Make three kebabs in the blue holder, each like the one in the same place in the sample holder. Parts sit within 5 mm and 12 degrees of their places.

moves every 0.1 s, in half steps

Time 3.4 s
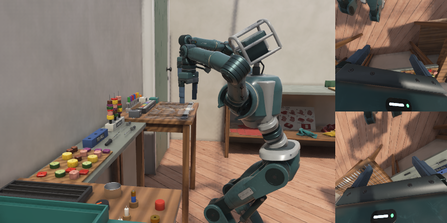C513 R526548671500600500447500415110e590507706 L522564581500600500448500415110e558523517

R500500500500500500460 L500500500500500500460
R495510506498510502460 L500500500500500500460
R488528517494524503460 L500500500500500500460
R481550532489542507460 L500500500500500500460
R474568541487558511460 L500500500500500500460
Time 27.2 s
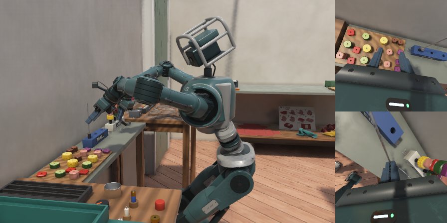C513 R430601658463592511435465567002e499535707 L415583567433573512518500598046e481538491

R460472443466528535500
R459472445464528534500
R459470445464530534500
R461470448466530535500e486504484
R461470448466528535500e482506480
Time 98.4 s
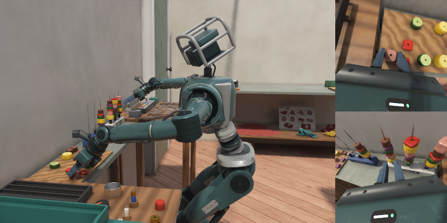C513 R435584693416550480478501597016e549559736 L409619512434573519528500596035e512563470

L500500500500500500497
hold
L500500500500500500497
hold
hold
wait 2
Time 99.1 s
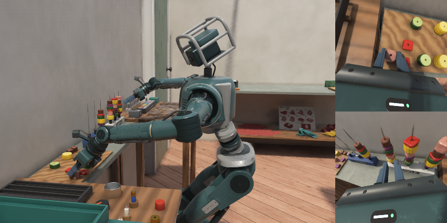C513 R435584693416550480478501597016e549559736 L409619512434573519528500596030e512563470

L500478500
L500456504
L502442518
L504442539
L503450567
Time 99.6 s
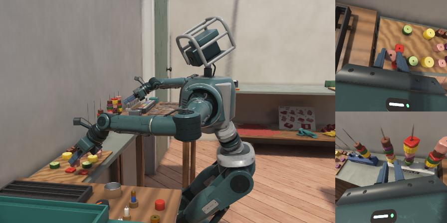C513 R435584693416550480478501597016e549559736 L410607518434573519528500596030e512562470

L502458593500498500500
L505464607
L507464609500498500500e433462529
L506464611500498500500e428456535
L504462611e423450546
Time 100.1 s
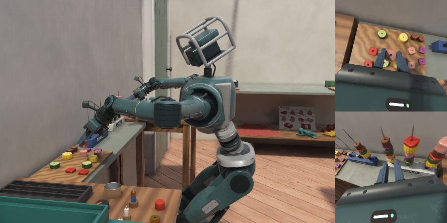C513 R435584693416550480478501597016e549559736 L412597546434573518526499597030e497554476

L506462615500498500500
L506462613
L506464613500498500500
L506464613502498500500e429450581
L506462613502498500500e437448586
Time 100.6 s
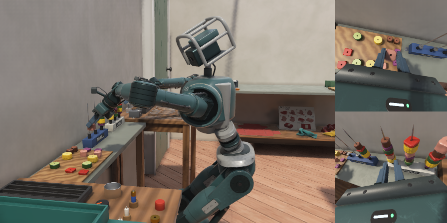C513 R435584693416550480478501597016e549559736 L413588575434573517524499597030e477541493

L506460611e444452593
L506462613500498500500e449458599
L506464611e457462602
L508462613500498502500e465466605
L508462611e473468606
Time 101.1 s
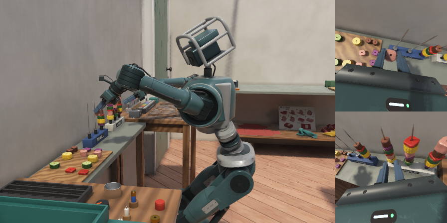C513 R435584693416550480478501597016e549559736 L415578605433573515522500597030e465530519

L506464611502498500500e481474609
L506462611e489478609
L508464613e496482612
L508462611500498500500
L507464605
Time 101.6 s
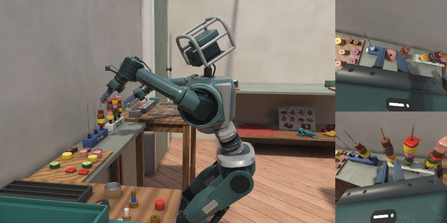C513 R435584693416550480478501597016e549559736 L417569634433573514520499598030e463524548

L506468595
L504476575
L503484553
L501490532
L502492520
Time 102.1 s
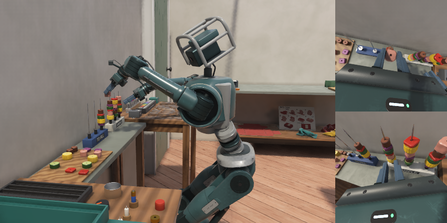C513 R435584693416550480478501597016e549559736 L418564649433573514520499598030e466524566

L501496510
L500498504502498500500
hold
L500500500500500500500
hold
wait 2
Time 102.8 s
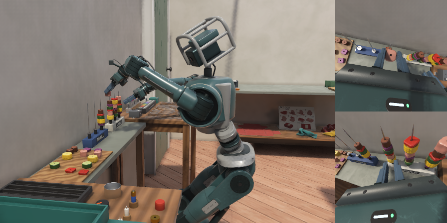C513 R435584693416550480478501597016e549559736 L418563650433573514519499598030e467524568

L486502503
L469502505498500500500
L457504506
L455504507
L461504506
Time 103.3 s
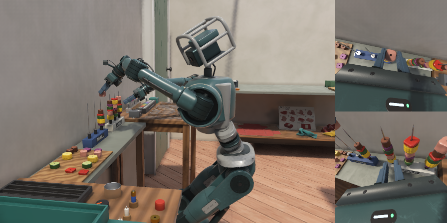C513 R435584693416550480478501597016e549559736 L409564651433573513519500598030e466527571

L474504503
L486504501
L494508501
L500518502
L500524500
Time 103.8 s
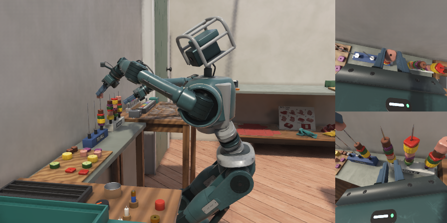C513 R435584693416550480478501597016e549559736 L407567652433573513520500598030e466530572

L500534498
L500544500
L500554500
L500554500
L500544500
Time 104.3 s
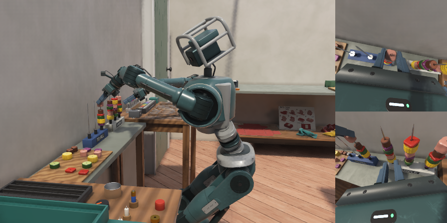C513 R435584693416550480478501597016e549559736 L407579652433573514520500598030e463534572

L500530500
L500516498
hold
hold
hold
L500498502500500500514
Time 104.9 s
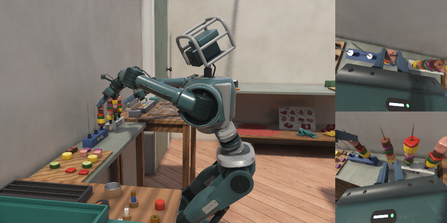C513 R435584693416550480478501597016e549559736 L407582652433573514520500598030e462536571

hold
hold
hold
L512498497
L535496494
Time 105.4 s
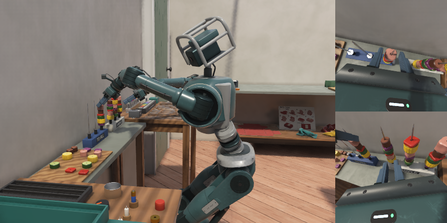C513 R435584693416550480478501597016e549559736 L409582651433573514520500598044e463535571

L556494484
L565494475
L549502455e499472456
L517512433500498500500
L489522410
